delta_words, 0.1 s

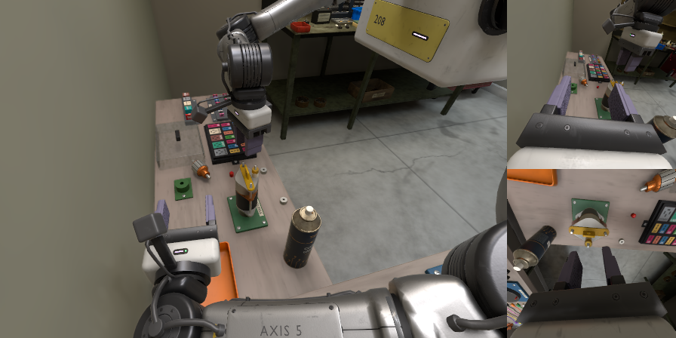R -4 340 443, 0 100 0, -51 0 86, 35. L -99 322 240, -15 0 99, 99 0 15, 62. Base. Camera 591, 2 69 73, 100 -3 0

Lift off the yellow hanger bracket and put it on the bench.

R left 2 down 31 near 6 cw 9 L right 1 B500500500
